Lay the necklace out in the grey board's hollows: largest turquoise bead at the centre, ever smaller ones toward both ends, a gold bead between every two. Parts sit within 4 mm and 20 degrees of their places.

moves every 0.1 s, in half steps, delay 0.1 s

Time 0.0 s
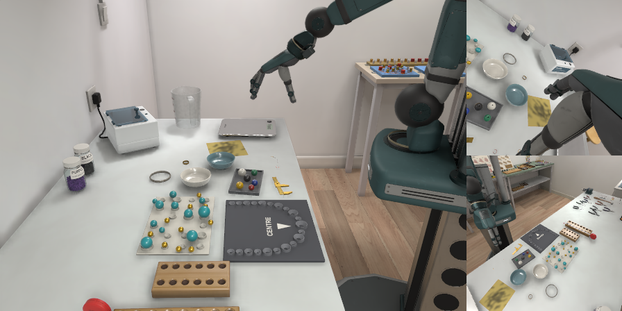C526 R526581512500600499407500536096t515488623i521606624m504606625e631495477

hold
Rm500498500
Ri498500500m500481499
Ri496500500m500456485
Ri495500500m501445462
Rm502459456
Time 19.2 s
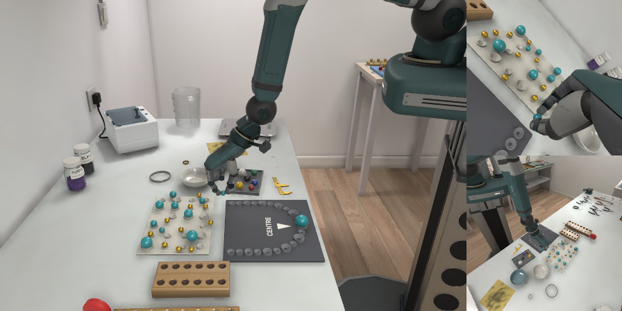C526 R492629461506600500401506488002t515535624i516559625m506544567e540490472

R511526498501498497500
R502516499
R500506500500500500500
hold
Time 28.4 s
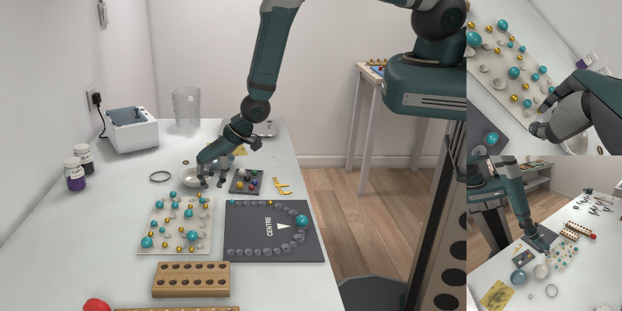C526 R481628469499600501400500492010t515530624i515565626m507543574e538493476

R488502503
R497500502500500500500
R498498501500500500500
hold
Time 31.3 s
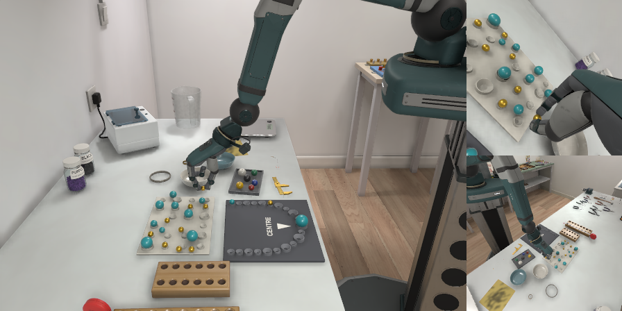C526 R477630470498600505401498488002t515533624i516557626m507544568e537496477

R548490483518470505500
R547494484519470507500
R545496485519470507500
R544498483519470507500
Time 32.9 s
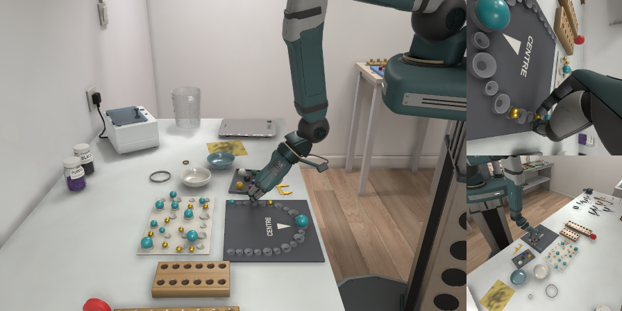C526 R511634460461584538438506422002t515534624i516558626m507544567e539498463

hold
R500502500
hold
hold
Rt500503500i500496499
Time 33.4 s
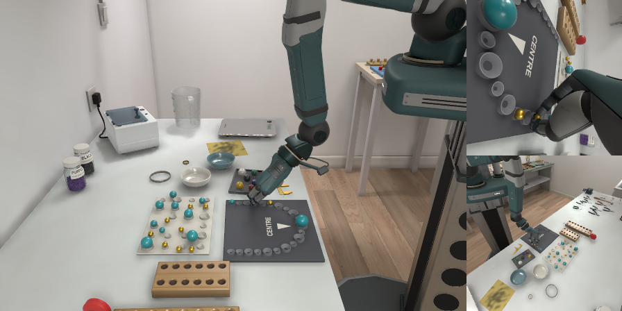C526 R511636460461584538438506422002t515534624i516558626m507544567e538500462

Rt500501500i500499500
Rt500499500i500501500
Rt500497500i500503500
Rt500495500i499505500
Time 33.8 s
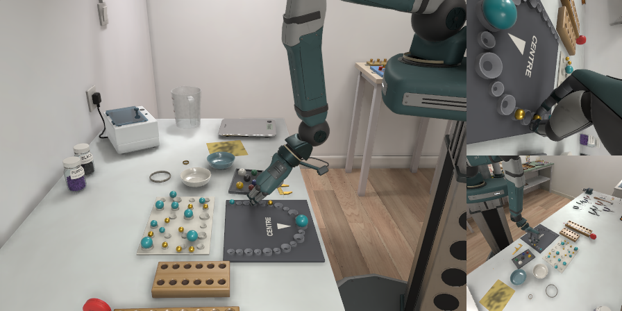C526 R512636460461584538438506422004t515533624i516558626m507544567e538500462

Rt500492500i499510500m500499503
Rt500496500i499507500m500499505
Ri500504499
Rm499499503
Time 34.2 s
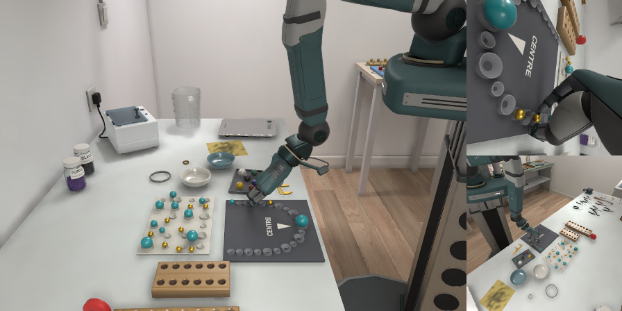C526 R512636460461584538438506422014t515526624i515566626m507544570e538500462

Rm499500502
R500498500m500500502
R500490500
R498482501
R483472504500502500500
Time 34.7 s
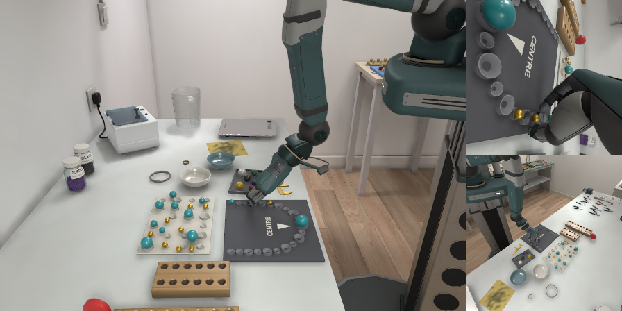C526 R512635460461584538438506422014t515526624i515567625m507543574e538499462

R467464507
R441470512501506502500
R419480515499508503500
R408488517499508503500
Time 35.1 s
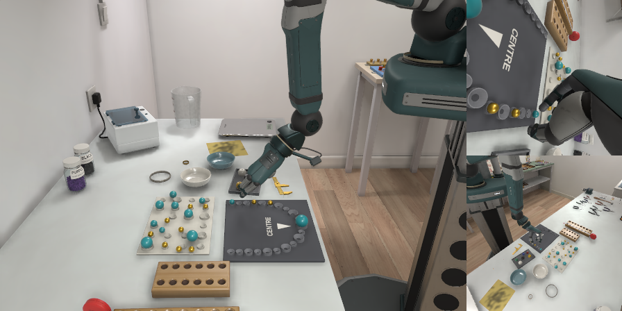C526 R502628462461583539435505424014t515526624i515567625m507543574e540492466

R404494517501508504500
R404496517499508506500
R405498519499508506500
R407500518501506504500
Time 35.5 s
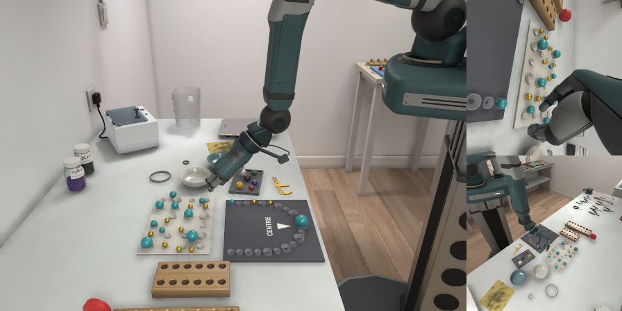C526 R483627465461583541431503427014t515526624i515567625m507543574e539494470

R413502516501504504500
R425504513499504503500
R440504511499504503500
R458502509
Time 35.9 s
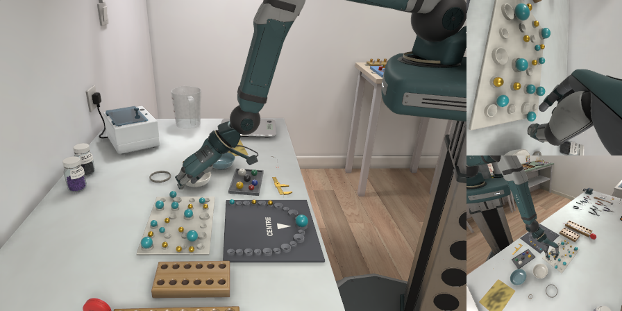C526 R464627468461582542428502430014t515526624i515567625m507543574e536500473

R476502504
R488500500
hold
hold
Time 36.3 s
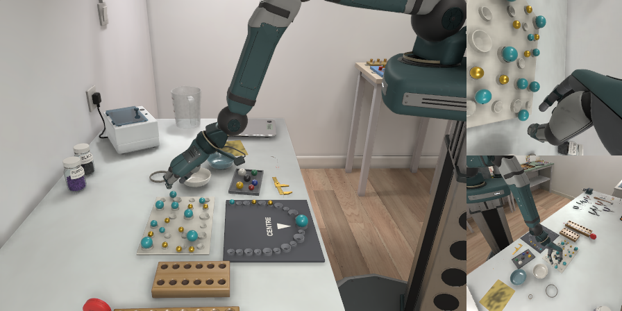C526 R458628470461582542428501431014t515526624i515567625m507543574e535503474

hold
R496504501
R491510501
R491520504500502500500
R491528504
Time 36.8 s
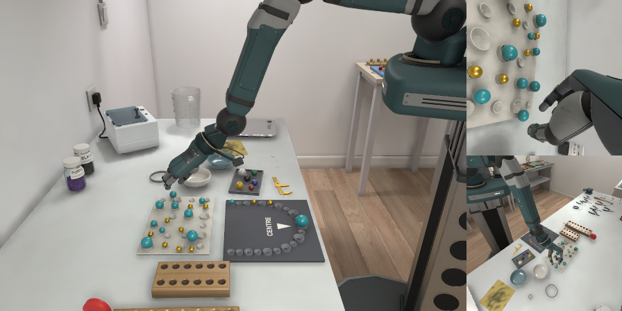C526 R457629470461581543428501431014t515526624i515567625m507543574e535504474

R494530502
R497524499
R500516500
R500508500
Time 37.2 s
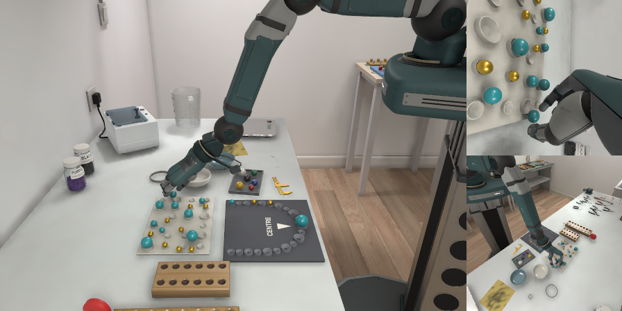C526 R455635470461582543427501431014t515526624i515567625m507543574e534510474

hold
hold
hold
Rt500505500i500496500
hold
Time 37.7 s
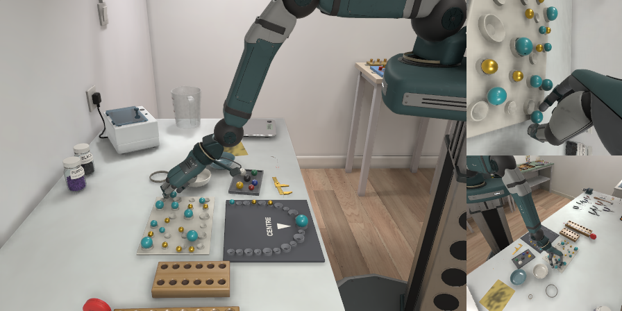C526 R455636470461582543427501431014t515526624i515567625m507543574e533511474

Rt500505500i500496500
Rt500504500i500496500
Rt500499500i500496500
Rt500503499i500497499
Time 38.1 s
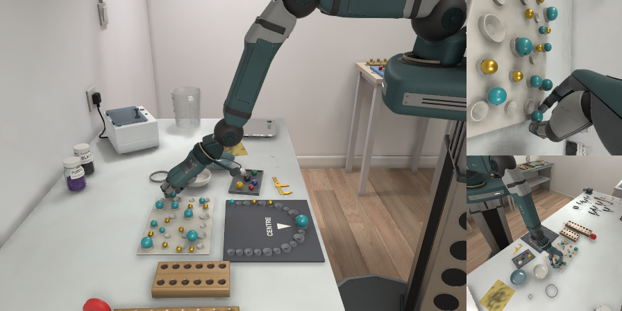C526 R455636470461582543427501431007t515531625i515563626m507543574e533511474

Rt501506498i501496498m500500497
hold
R502496499t501507498i501495499m500500497
R502486499t500506499m500500497
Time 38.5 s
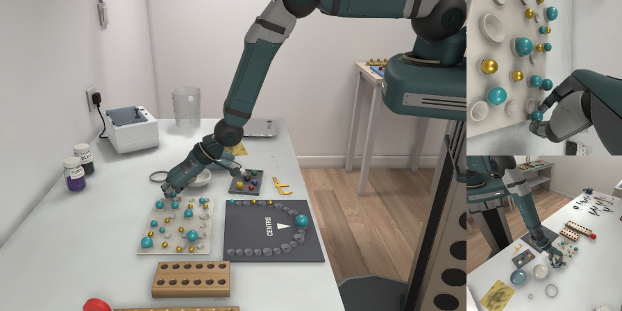C526 R455636470461582543427501431006t515532624i516563625m507543571e533511474

R512474497500500500500m500500497
R533466495500498500500m500500497
R558468491
R582476487500496500500m500500498
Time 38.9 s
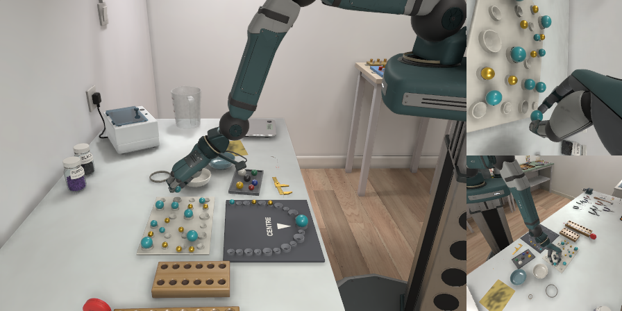C526 R460630469460581542428501431006t515532624i516563625m507543568e535505473

R597486484500494500500
R603492485500494500500m500501498
R603496485500494500500
R603498485500494500500
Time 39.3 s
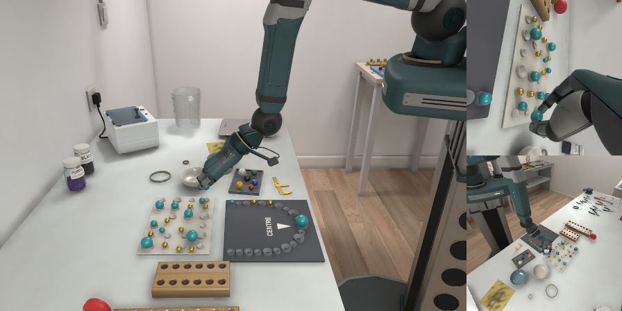C526 R482627466458581540431500428006t515532624i516563625m507544566e538496470

R604502484501492497500
R602504484501492497500
R596510485500492500500
R587518486500492500500
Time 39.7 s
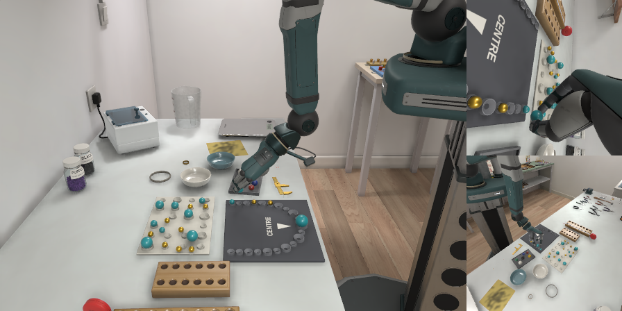C526 R504627462456582538435501424007t515532624i516563625m507544565e539493466

R567526489500494500500
R539532494500496500500
R515528497
R504518499
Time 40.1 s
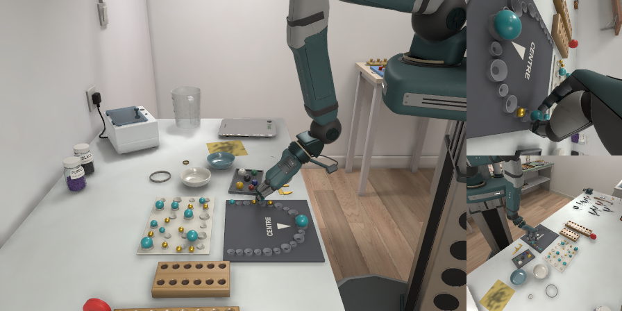C526 R516633460455581536438500421007t515532624i516563625m507544565e538500462

R502510499
hold
hold
hold
Rt501503499i500497499
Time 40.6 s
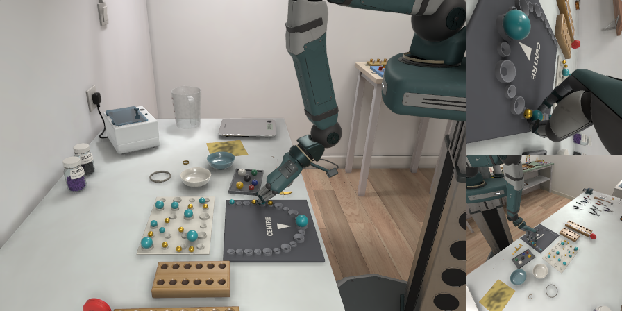C526 R517635460455582536439500421007t515532624i516563625m507544565e537503461

Rt501500500i500501500
Rt500498500i500502500
Rt500497500i500503500
hold
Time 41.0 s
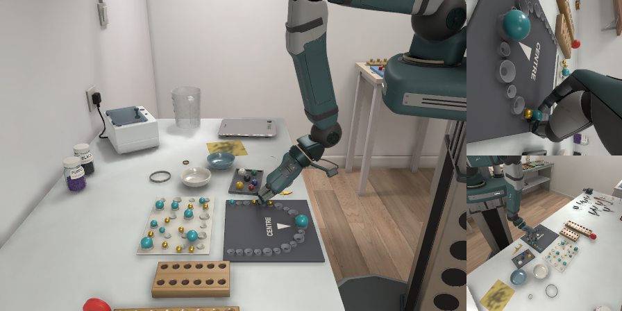C526 R517635460455582536439500421009t515531625i516564625m507544565e537503461

Rt500497500i500501500m500500501
Rm500500502
hold
R500494500m500498505
R500486500
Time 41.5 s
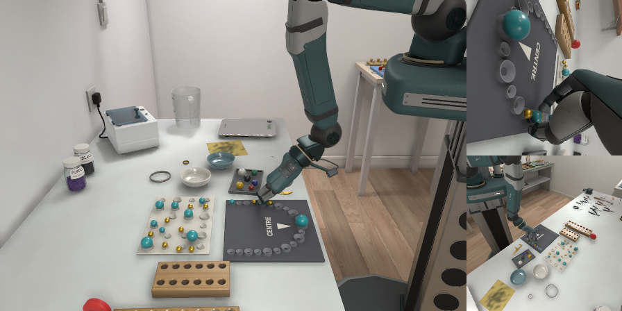C526 R517635460455582536439500421013t515528624i516566625m507544567e537503461

R492476491500498500500m499499504
R477468477501494497500
R461470459502492496500m500500502
R442480440501490494500m500501502
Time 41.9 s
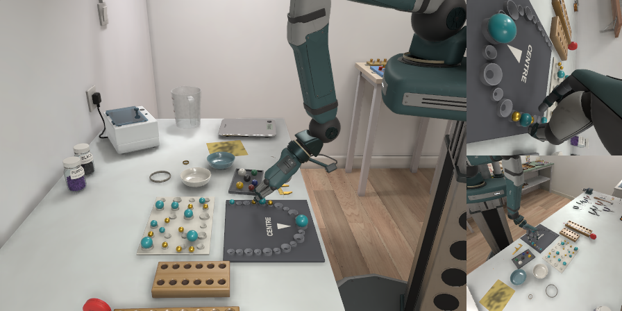C526 R514630458455582535440501420012t515527624i516566625m506542572e539497460

R431490428501488494500
R429494425503488493500
R430498422503488493500m500501501
R431500421502490492500
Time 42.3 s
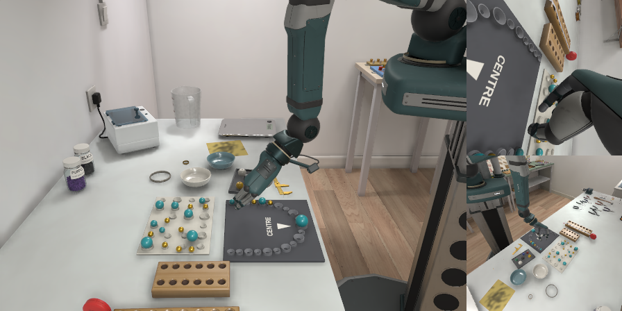C526 R500627444455583533447505415013t515527624i516566625m506543573e543492455

R432502422502492492500
R432504422501492494500
R437504429502492496500
R448504439502494496500
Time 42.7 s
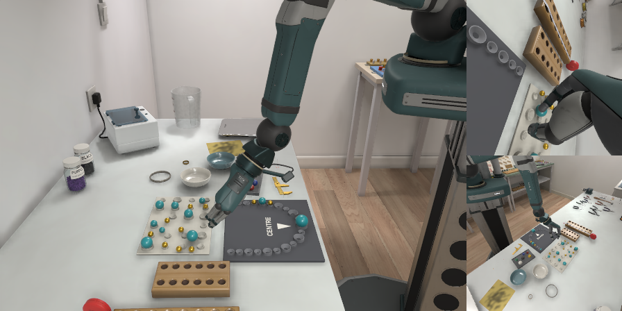C526 R485628427458585532453510412013t515527624i516566625m506544574e544495449

R462504453501496497500
R478504469
R487502484500498500500
R496500493
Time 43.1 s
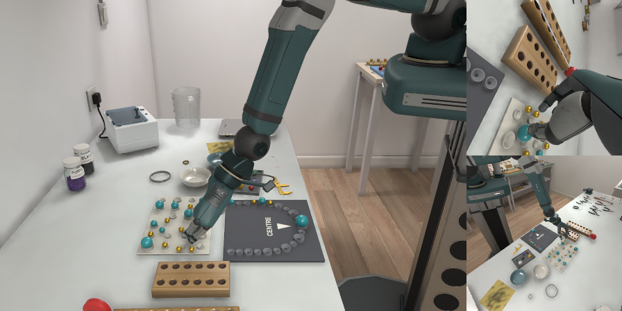C526 R476629417459586531457512411013t515527624i516566625m506544574e544501446

hold
hold
hold
R494506494
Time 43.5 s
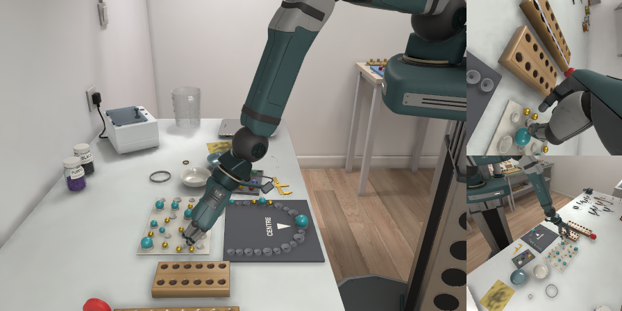C526 R475629416459586531457512410013t515527624i516566625m506544574e544501445

R489516490
R492528491
R497534495
R499526498
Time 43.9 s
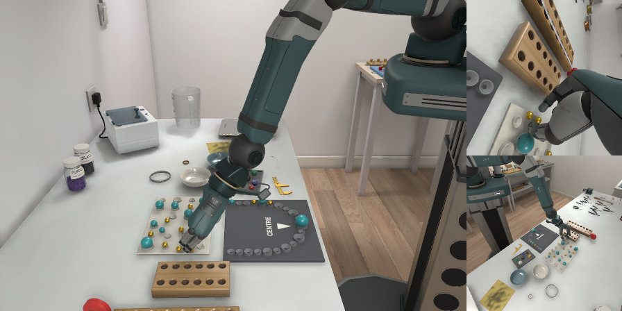C526 R474634414459586531458512410013t515527624i516566625m506544574e543505445

R500516500
hold
hold
hold
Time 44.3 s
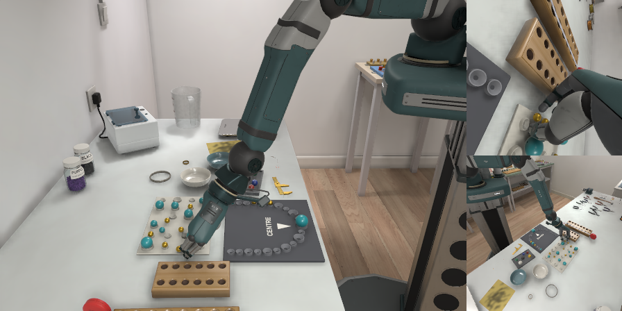C526 R474637414459586531458512410013t515527624i516566625m506544574e542509444

Rt500505500i500496500
hold
Rt500505500i500495500
Rt500505500i500495500
Rt500505500i500495500
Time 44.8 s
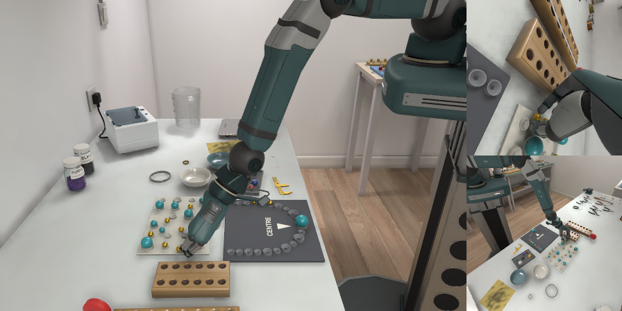C526 R474637414459586531458512410006t515532625i516561625m506544574e542509444

Rt500505500i500495500
Rt500502499i500497499
Rt501505498i501495498m500500497
R500500500
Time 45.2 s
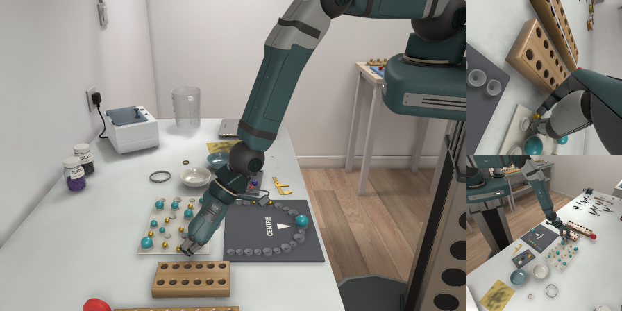C526 R474637414459586531458512410003t515534625i516559626m506544574e542509444

R500492500t501507498i501494498m500500497
R504482502m500500497
R520470508497504499500
R538466518495508496500m500500497
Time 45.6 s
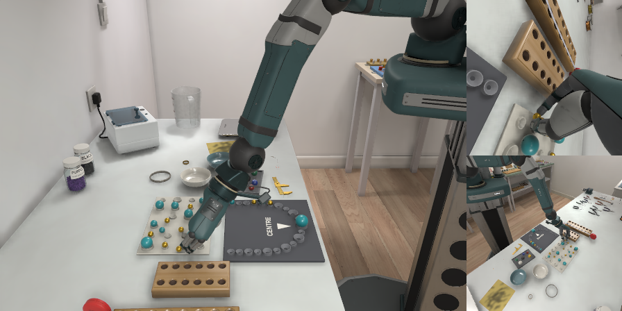C526 R474634414459586531457511410002t515535624i516559625m506544570e543507444

R559470528490516492500
R575480537485522488500
R578488540482526488500
R575492537482528488500
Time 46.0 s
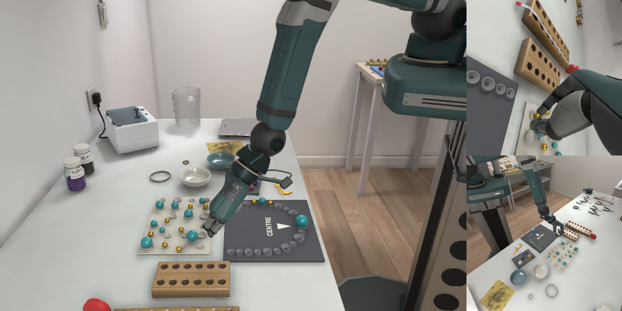C526 R489628421468591527446507416002t515535624i516559625m507544568e545496446

R570494538482528488500
R569496536483528489500
R566496536483528489500
R566498536483528489500
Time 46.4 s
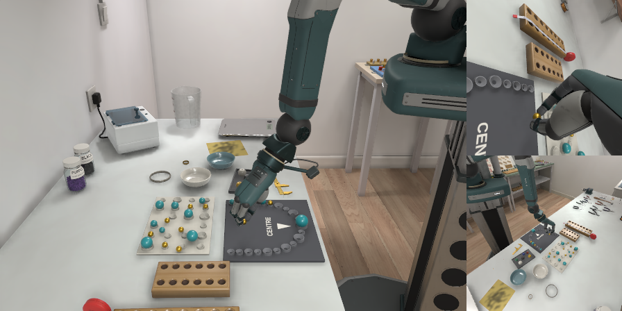C526 R505627428481596520430501428002t515535624i516559625m507544568e547489448

R568500534483528489500
R572504537483528489500
R575506537483528489500
R577508541485528488500
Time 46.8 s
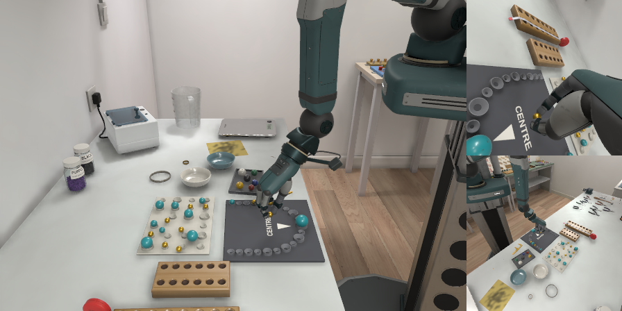C526 R521628436492599509417498445002t515535624i516559625m507544568e547487450

R573514538486524490500
R564520532490520492500
R542526520494512494500
R521528510
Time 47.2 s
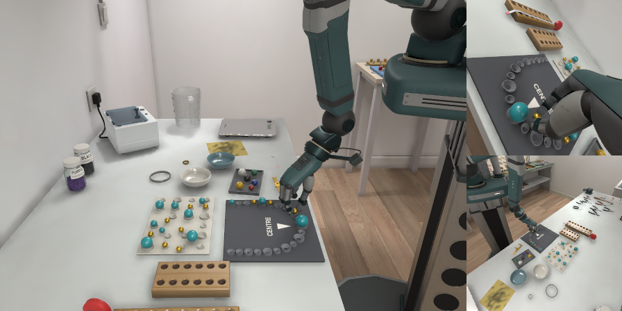C526 R536631443500600501408500460002t515535624i516559625m507544568e545491451

R508522505
R501514502
hold
hold
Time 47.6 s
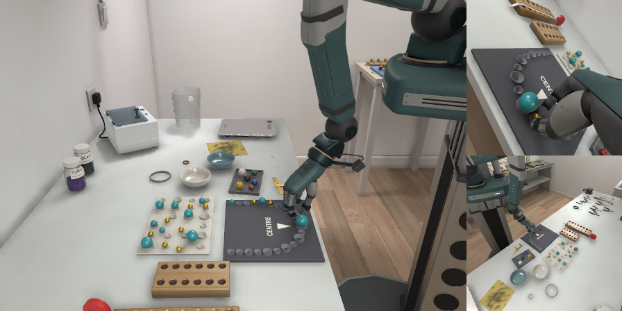C526 R537635444500600500408500460002t515535624i516559625m507544568e543497450

hold
R500500500498500501500t500503499i500497499
Rt500499500i500499500
R500500500500500500500t500498500i500502500
Rt500496500i500504500
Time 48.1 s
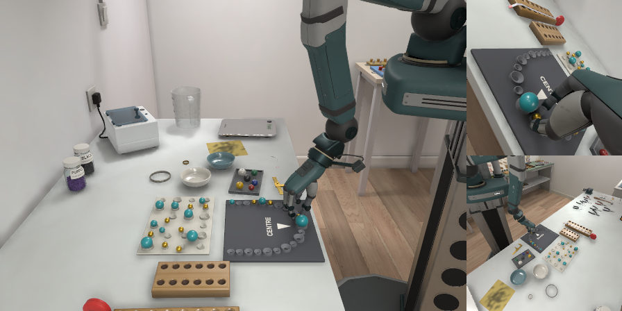C526 R537635443500600500408500461004t515533624i516559626m507544568e543497450

Ri499504500
Rm500500501
Rm500500502
Rt500499500i500501500
R500494500i500501500m500500502
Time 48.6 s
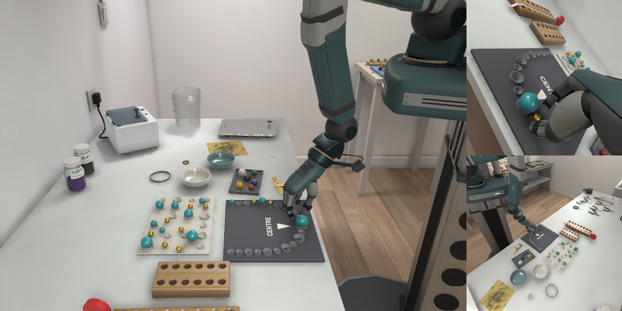C526 R537635443500600500408500461009t515530624i515563626m507544569e543497450

R500486500m500500502
R490476499m500500502
R469468496500502500500m500500502
R445468493500504500500m500500502
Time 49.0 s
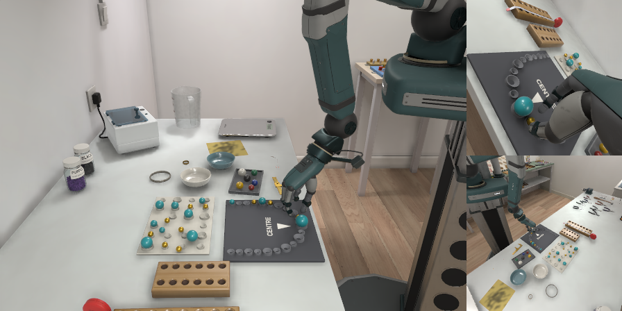C526 R535632443500600500408500461010t515530624i515564626m507544571e544494451

R421478489500506500500
R405488486500506500500m500500502
R399494485500506500500
R397496486500506500500
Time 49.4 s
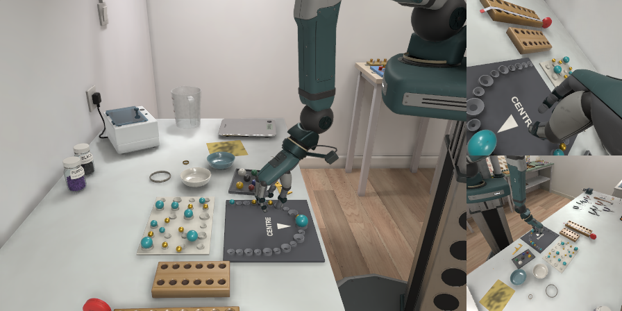C526 R518628440500600500406500465010t515529624i515564626m507544574e546487454

R399498487500506500500
R399500487
R399502487501504502500
R399502487499504503500
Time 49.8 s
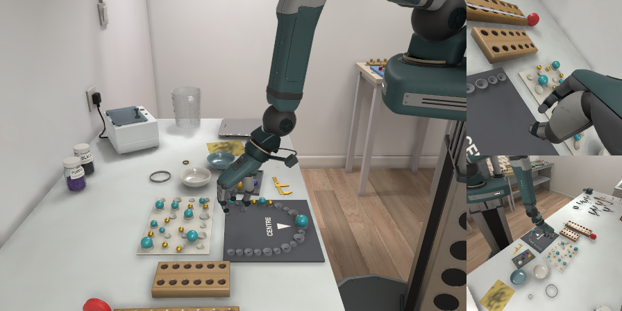C526 R495627437501600500405501468010t515529624i515564626m507544574e544489457

R400504486498504501500
R410504487
R424504490501502502500
R443504494
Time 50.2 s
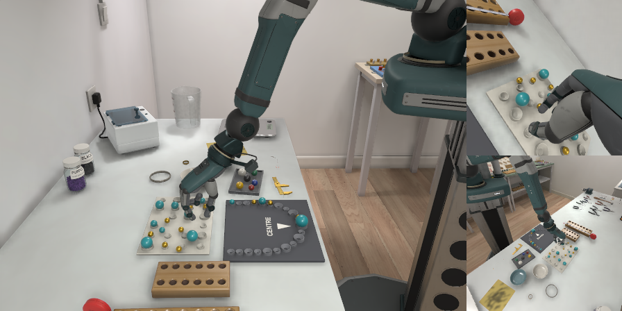C526 R475628434501600500404501470010t515529624i515564626m507544574e540497458

R465502497
R480502499
hold
hold
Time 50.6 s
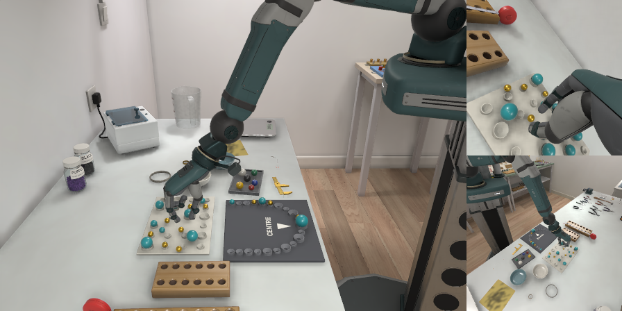C526 R467629433500600500404500471010t515529624i515564626m507544574e539501458

hold
R493506500
R486514497500502500500
R489526498
R493534500
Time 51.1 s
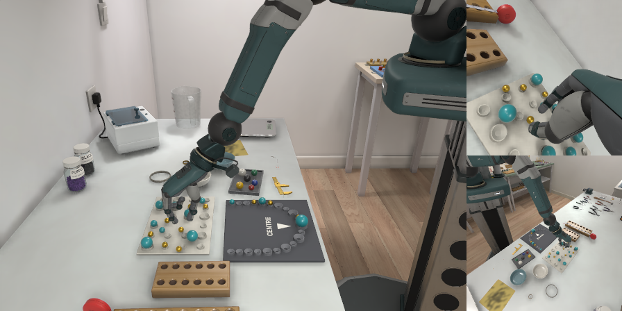C526 R466631433500600500404500471010t515529624i515564626m507544574e538504458

R497528499
R500516500
R500506500
hold
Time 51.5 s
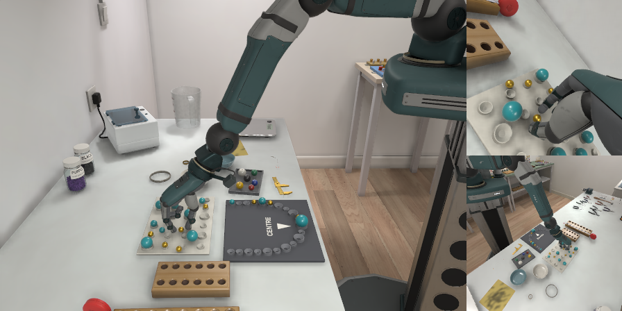C526 R465636432500600500404500471010t515529624i515564626m507544574e537509458

R500500500500500500500
hold
Rt500505500i500495500
hold
Rt500505500i501494500
Rt500505500i501494500
